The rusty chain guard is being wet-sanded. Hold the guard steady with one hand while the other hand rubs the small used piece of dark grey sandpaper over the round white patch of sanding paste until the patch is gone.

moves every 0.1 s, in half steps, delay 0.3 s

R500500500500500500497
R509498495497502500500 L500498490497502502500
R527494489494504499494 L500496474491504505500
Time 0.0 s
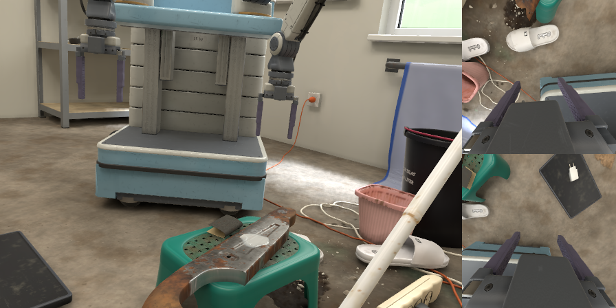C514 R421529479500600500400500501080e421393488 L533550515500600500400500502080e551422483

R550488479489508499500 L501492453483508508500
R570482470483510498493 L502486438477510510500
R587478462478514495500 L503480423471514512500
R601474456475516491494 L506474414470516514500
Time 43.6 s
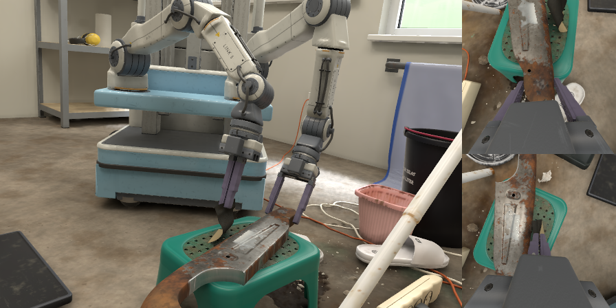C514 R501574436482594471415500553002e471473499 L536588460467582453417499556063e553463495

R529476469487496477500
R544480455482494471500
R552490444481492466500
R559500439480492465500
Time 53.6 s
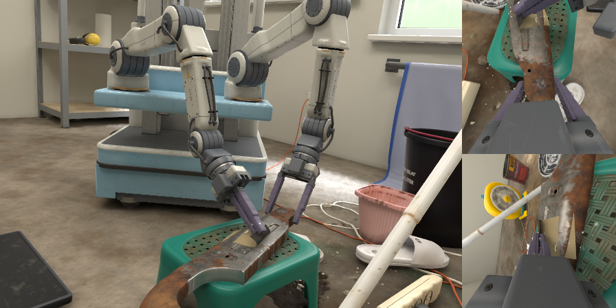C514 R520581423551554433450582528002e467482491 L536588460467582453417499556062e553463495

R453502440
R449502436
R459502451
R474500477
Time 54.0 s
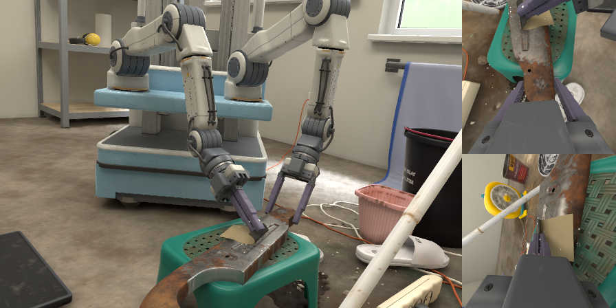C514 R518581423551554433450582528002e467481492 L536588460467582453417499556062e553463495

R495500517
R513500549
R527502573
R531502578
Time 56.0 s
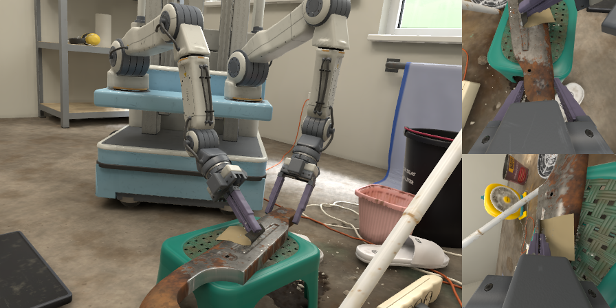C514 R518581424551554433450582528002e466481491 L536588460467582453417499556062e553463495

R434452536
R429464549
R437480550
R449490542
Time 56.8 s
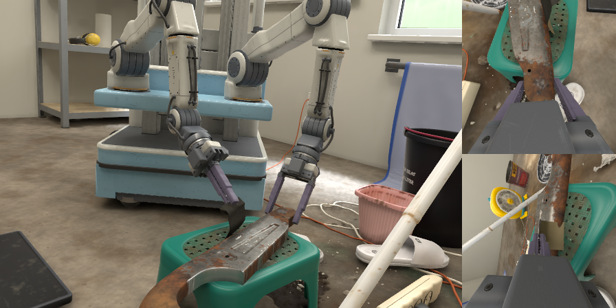C514 R504571434551554433450582528002e460467494 L536588460467582453418499557062e553463495

hold
R511496489
R523490474
R544490455
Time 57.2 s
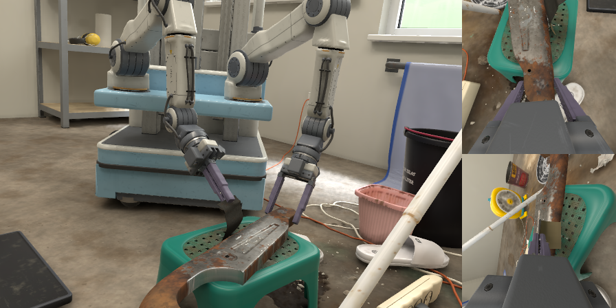C514 R503571435551554433450582528002e460466494 L536588460467582453418499557062e553463495

R559494443
R572508436
R576522435
R571534441
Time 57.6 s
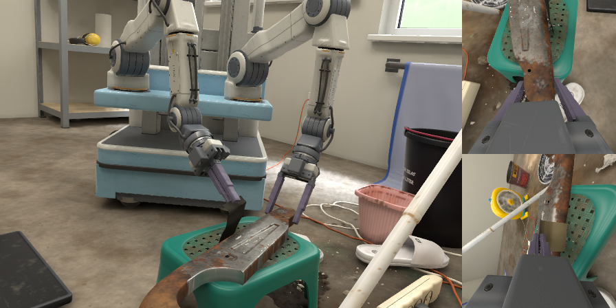C514 R507570431551554433450582528002e460466494 L536588460467582453418499557062e553463495

R560540450
R540540451
R520534448
R509522457
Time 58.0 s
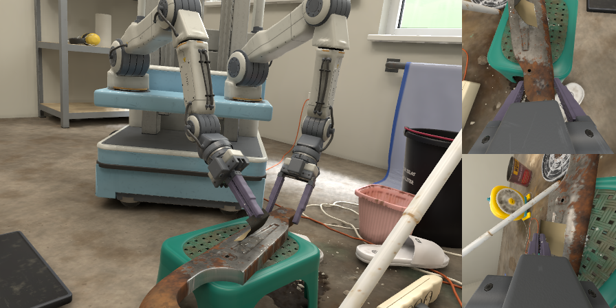C514 R519574421551554433450582528002e464473492 L536588460467582453417499556062e553463495

R509512475
R518504504
R527502527
R535498541
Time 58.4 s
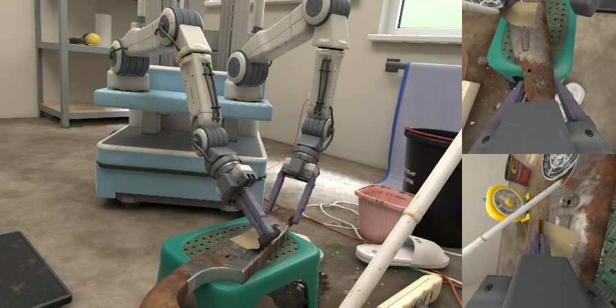C514 R522579413551554433450582528002e466483490 L536588460467582453417499556062e553463495

R536498546
R530498535
R520500515
R504500486
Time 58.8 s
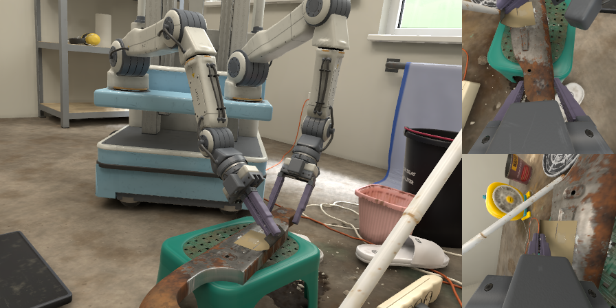C514 R527579417551554433450582528002e468484491 L536588460467582453417499556062e553463495

R492500463
R482500448
R479500445
R487500457
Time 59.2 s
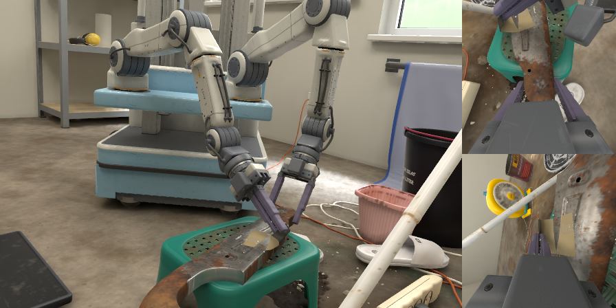C514 R530579419551554433450582528002e471483493 L536588460467582453417499556062e553463495

R497500477
R514500504
R527498527
R536500543
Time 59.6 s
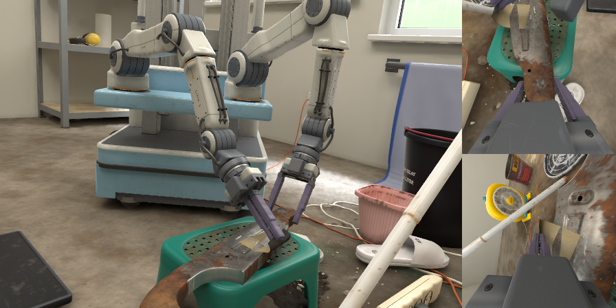C514 R527579411551554433450582528002e467486490 L536588460467582453417499556062e553463495

R536500546
R529500533
R520500515
R504500486
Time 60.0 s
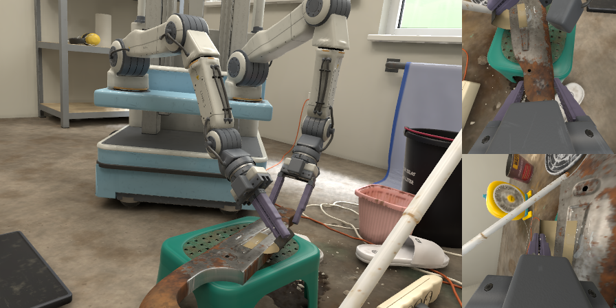C514 R531579415551554433450582528002e469486492 L536588460467582453417499556062e553463495

R492498468
R487486467
R488470481
R481444502
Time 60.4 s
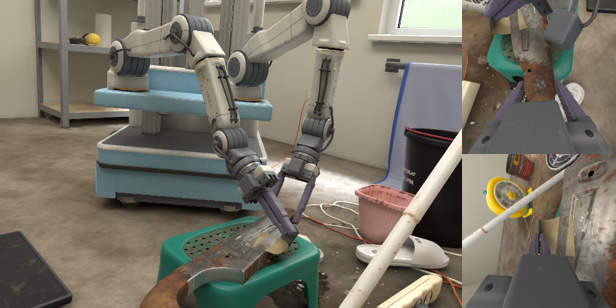C514 R534579417551554433450582528002e472486494 L536588460467582453417499556062e553463495

R468424520
R444422539
R421436558
R402462572
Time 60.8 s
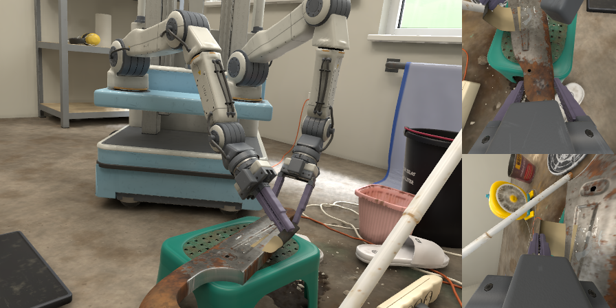C514 R531574414551554433450582528002e470484492 L536588460467582453417499556062e553463495

R391484581
R394508579
R403524571
R423536558
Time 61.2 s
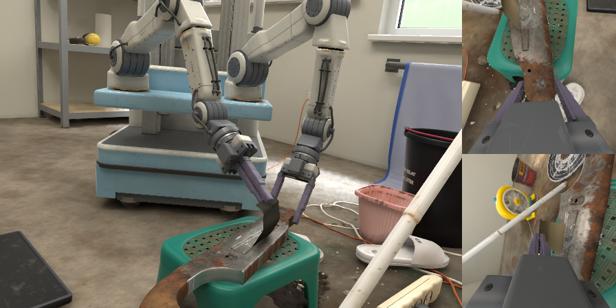C514 R519564423551554433450582528002e464468495 L536588460467582453417499556062e553463495

R443540545
R465532527
R481520515
hold
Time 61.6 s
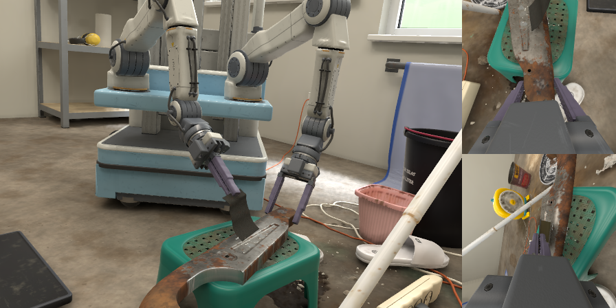C514 R504567434551554433450582528002e459463495 L536588460467582453418499557062e553463495

hold
R500502500
hold
R507488492
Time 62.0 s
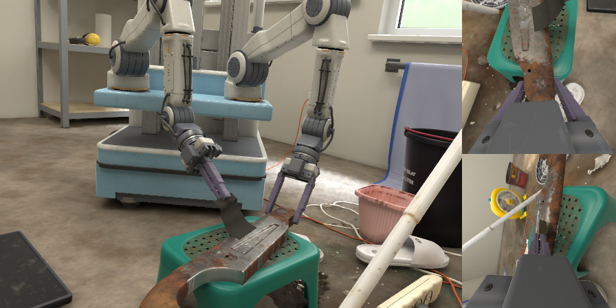C514 R501571436551554433450582528002e459465494 L536588460467582453418499557062e553463495

R521466481
R537448463
R552448449
R557460443
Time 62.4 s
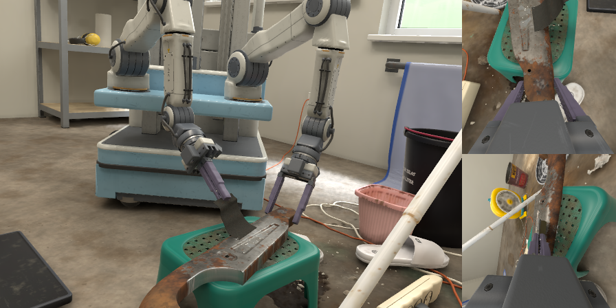C514 R501570436551554433450582528002e459465494 L536588460467582453418499557062e553463495

R557476443
R545496454
R529516472
R517534486
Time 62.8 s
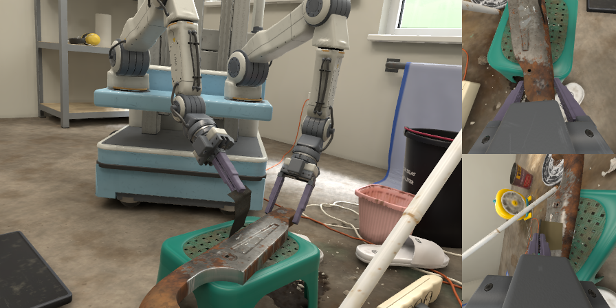C514 R509563428551554433450582528002e459461496 L536588460467582453418499557062e553463495

R511546494
R511552494
R511556494
R512556493
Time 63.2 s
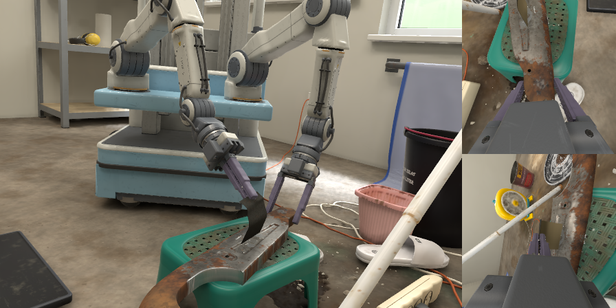C514 R514565424551554433450582528002e461465495 L536588460467582453418499557062e553463495

R514552492
R512546493
R509538495
R506530498
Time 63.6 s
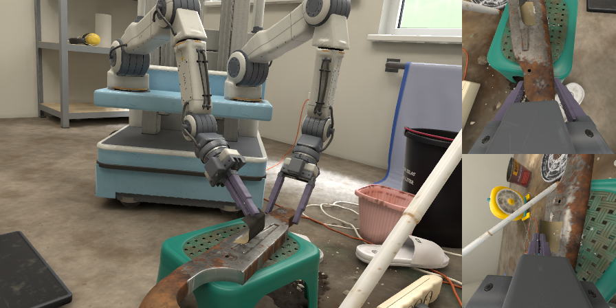C514 R516574422551554433450582528002e463473492 L536588460467582453418499557062e553463495

hold
hold
hold
hold
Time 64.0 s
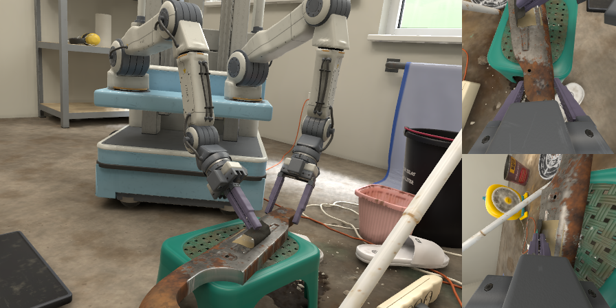C514 R517580422551554433450582528002e465479491 L536588460467582453418499557062e553463495

R500508500
R499514496
R489516476
R480512455
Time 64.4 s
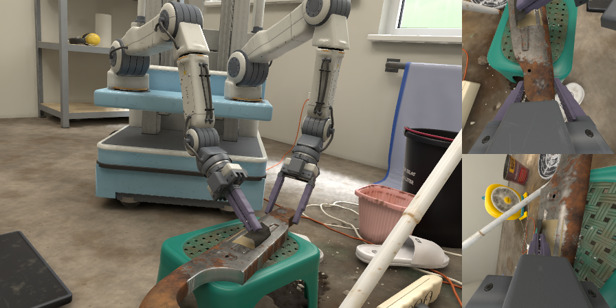C514 R517580422551554433450582528002e466480491 L536588460467582453418499557062e553463495

R481508456
R492508473
R512508509
R531508539
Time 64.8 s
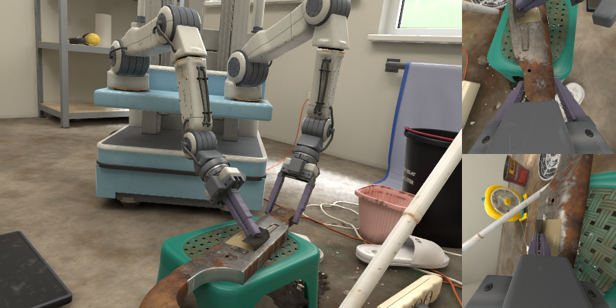C514 R516582418552553433450582527002e464482489 L536588460467582453417499556062e553463495

R545508564
R547508570
R536508556
R519508531
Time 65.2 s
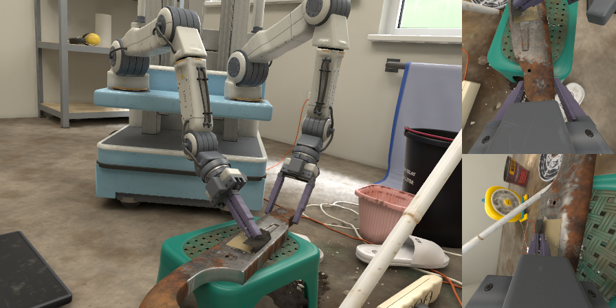C514 R518582418551553433450582527002e464483489 L536588460467582453417499556062e553463495

R493508495
R473508463
R457508439
R452508433
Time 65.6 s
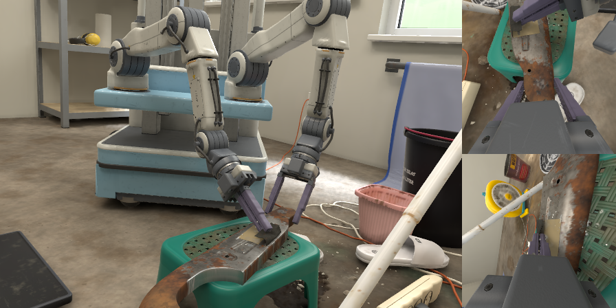C514 R523582425551553433450582527002e470482493 L536588460467582453417499556062e553463495

R460508450
R474508477
R496508514
R514508547
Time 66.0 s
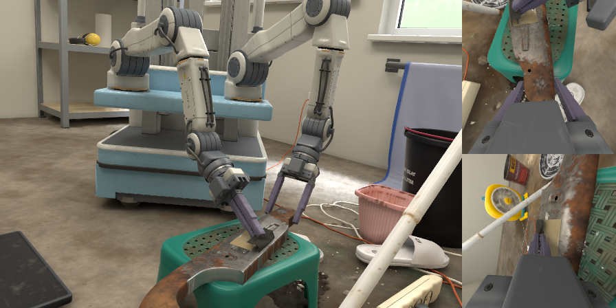C514 R518582417552553433450582527002e465483490 L536588460467582453417499556062e553463495

R529508572
R532508579
R522508564
R508508537
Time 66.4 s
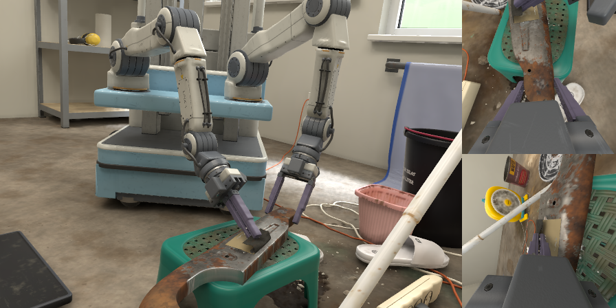C514 R517582418551553433450582527002e464483489 L536588460467582453417499556062e553463495

R488508497
R470508465
R454508442
R451508434
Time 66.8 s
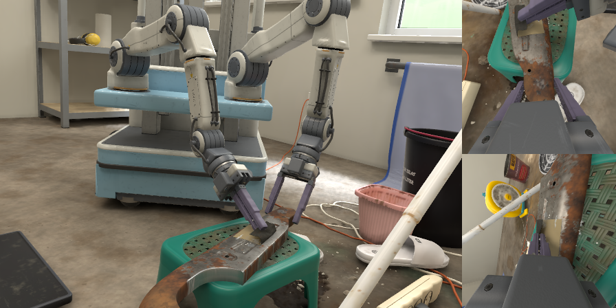C514 R521582427551553433450582527002e469481493 L536588460467582453417499556062e553463495

R460508450
R475508474
R496508514
R514508547
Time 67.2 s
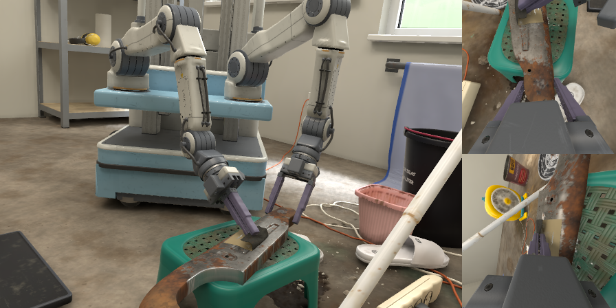C514 R515582419552553433450582527002e464482489 L536588460467582453417499556062e553463495

R526508571
R532508579
R522508564
R508508537
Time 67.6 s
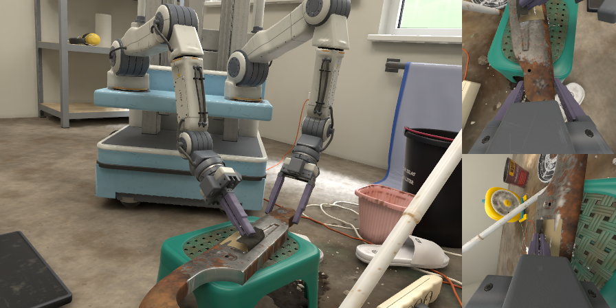C514 R514582420551553433450582527002e463482488 L536588460467582453417499556062e553463495

R488508497
R472506468
R470494465
R477476475
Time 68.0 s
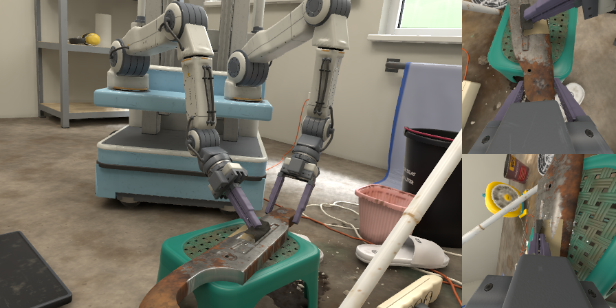C514 R518581428551553433450582527002e468480493 L536588460467582453417499556062e553463495

R488444491
R493412501
R482396516
R466398532
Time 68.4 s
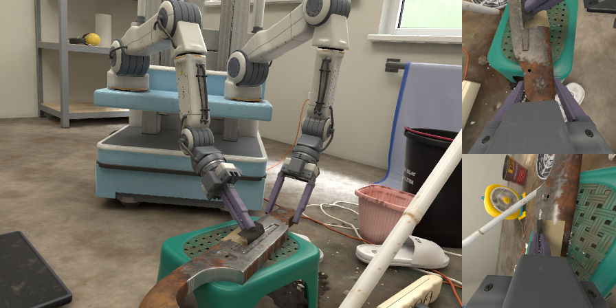C514 R514580424551554433450582528002e465479490 L536588460467582453417499556062e553463495

R449432548
R438472557
R437510555
R445526546
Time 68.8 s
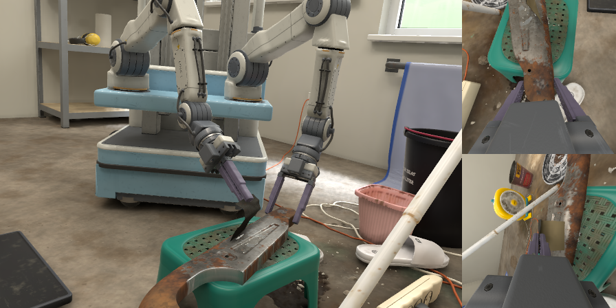C514 R511565427551554433450582528002e461466494 L536588460467582453417499556062e553463495

R465524530
R482516516
R494506505
hold
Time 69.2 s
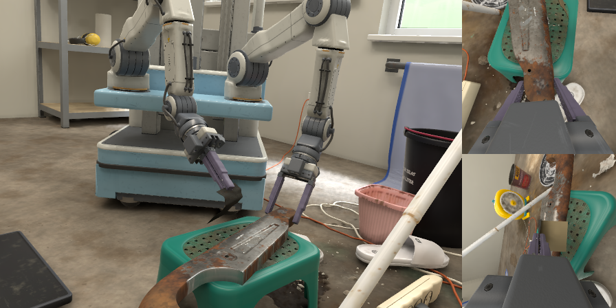C514 R501565435551554433450582528002e457460496 L536588460467582453417499556062e553463495

hold
hold
hold
hold
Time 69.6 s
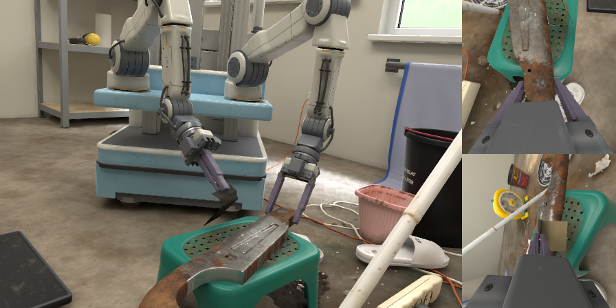C514 R500566436551554433450582528002e457461495 L536588460467582453417499556062e553463495

hold
hold
hold
hold
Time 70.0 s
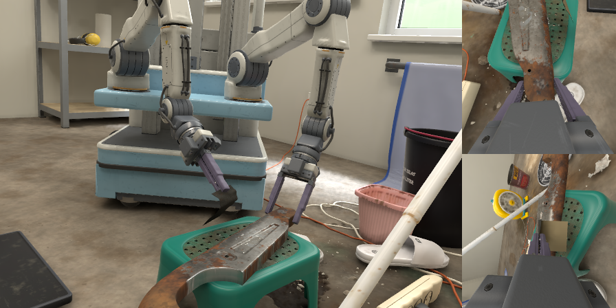C514 R500566436551554433450582528002e457461495 L536588460467582453417499556062e553463495

hold
hold
hold
hold
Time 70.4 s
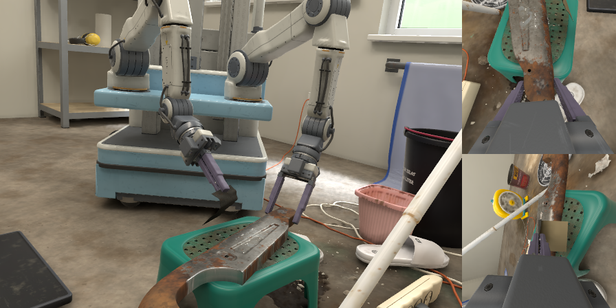C514 R500566436551554433450582528002e457461495 L536588460467582453417499556062e553463495

R523500490
R548500480
R573506470
R587512465
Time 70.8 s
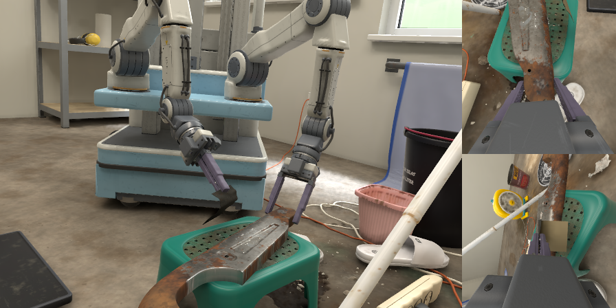C514 R500566436551554433450582528002e457461495 L536588460467582453417499556062e553463495

R588522463
R584530467
R563542473
R542550482
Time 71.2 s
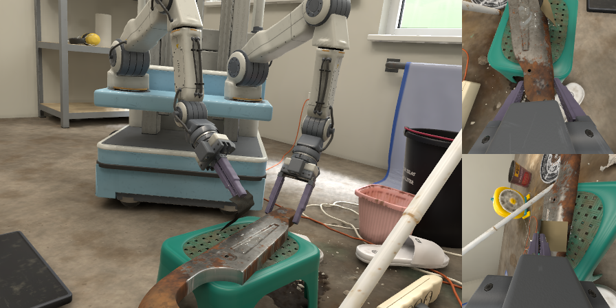C514 R511567431551554433450582528002e461464496 L536588460467582453417499556062e553463495

R526554487
R517552492
R512546493
R508540494
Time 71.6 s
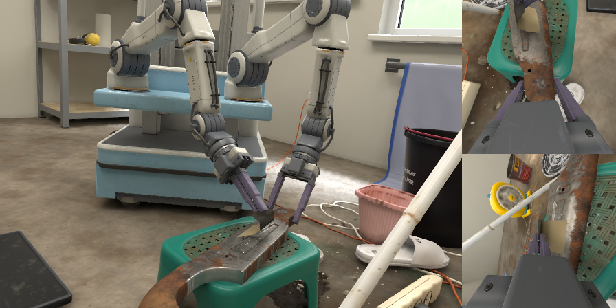C514 R521574427551554433450582528002e467472495 L536588460467582453417499556062e553463495

R498528484
R489518473
R485508474
R486508486
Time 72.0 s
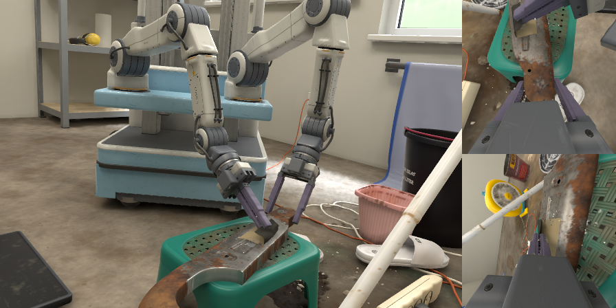C514 R523581426551554433450582528002e469480494 L536588460467582453417499556062e553463495

R496508511
R504508530
R510508545
R515508552
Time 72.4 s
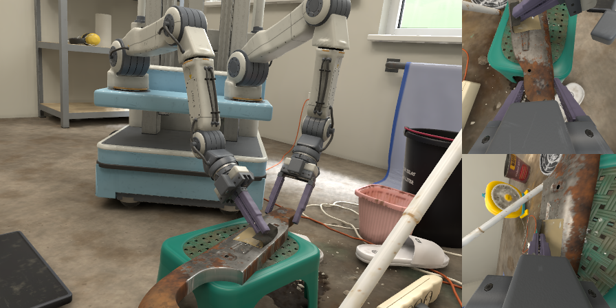C514 R521582423552553433450582527002e468482492 L536588460467582453417499556062e553463495

R511508543
R503508526
R490508503
R478508482
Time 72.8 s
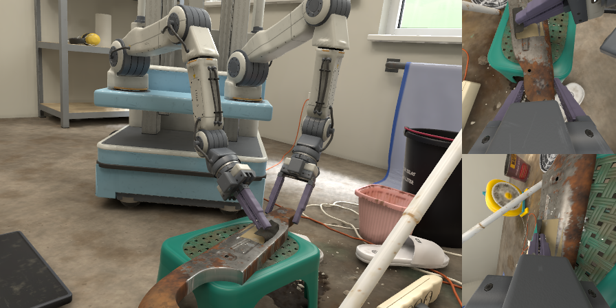C514 R523581428551553433450582527002e470481494 L536588460467582453417499556062e553463495

R468510466
R465508462
R471508472
R480508488
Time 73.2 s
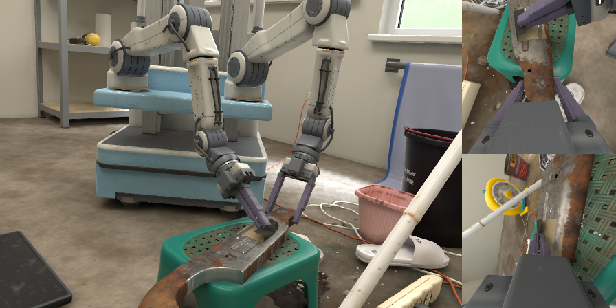C514 R522581429552553433450582527002e471480494 L536588460467582453417499556062e553463495

R493510511
R504510530
R512510547
R515510552
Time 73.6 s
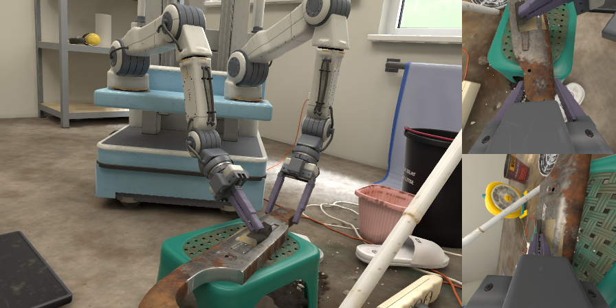C514 R519581424552553433450583527002e467481491 L536588460467582453417499556062e553463495

R511510543
R501510527
R488510504
R479506486
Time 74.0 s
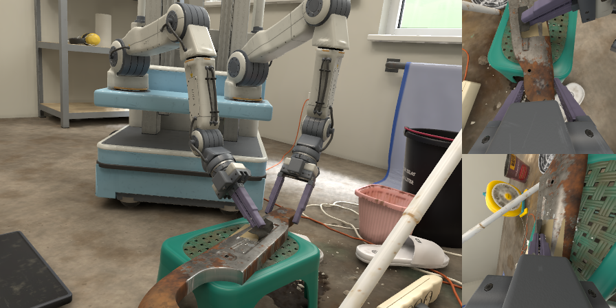C514 R520581430551553432451583527002e469480494 L536588460467582453417499556062e553463495

R476492483
R480474488
R483446495
R486428501500502500500
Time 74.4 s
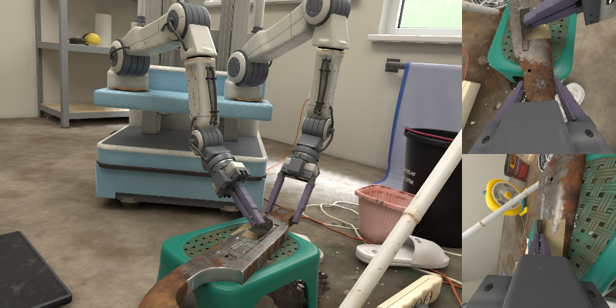C514 R519581430552553433450583527002e470479494 L536588460467582453417499556062e553463495

R487438503
R492464503
hold
hold
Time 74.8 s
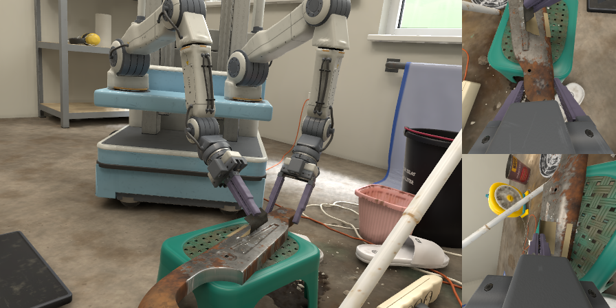C514 R516574430551554433450582528002e467473494 L536588460467582453417499556062e553463495

hold
hold
R475478510
R448462521500502500500
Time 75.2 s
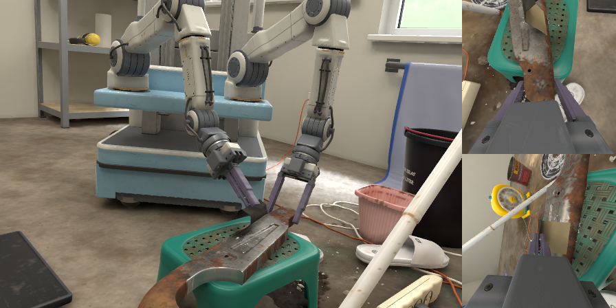C514 R516571430551554433450582528002e465469496 L536588460467582453417499556062e553463495

R419466533500504500500
R407492537
R415534534500504500500
R431568526500504500500
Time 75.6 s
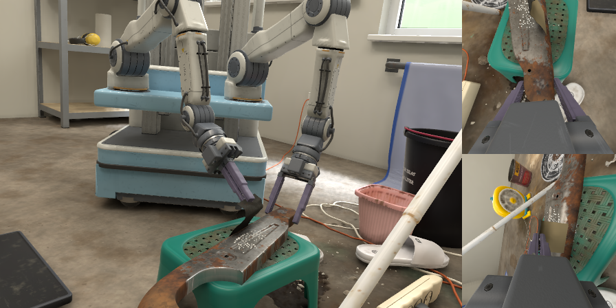C514 R511567431550554433450582528002e464466496 L536588460467582453417499556062e553463495

R460586514500504500500
R484586505
R499570498
R504554499500502500500
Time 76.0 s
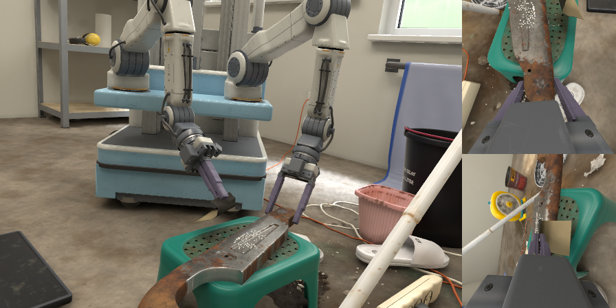C514 R499572437549554432451582530002e459464494 L536588460467582453417499556062e553463495

R504532499
hold
hold
hold
